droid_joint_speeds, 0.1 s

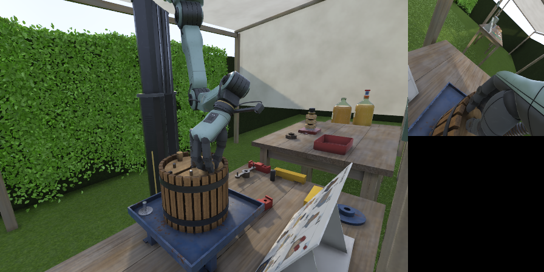R joints 55 13 94 -36 -93 60, 284 -491 280, -6 2 -100, -53 -85 2, 10, tips 19 35 148, 33 63 149, 9 66 150, -13 51 67. Torso joints 777. Base. Camera 412 -1020 519, -25 93 -26, 97 25 -3

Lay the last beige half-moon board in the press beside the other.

[-0.01, -0.04, 0.05, 0.02, 0.03, -0.04, 1.00, 0.000, 0.000, 0.000, 0.000, 0.000, 0.000, 0.000, 0.000, 0.000, 0.000, 0.000, 0.000, 0.000, 0.000, 0.000, 0.00]
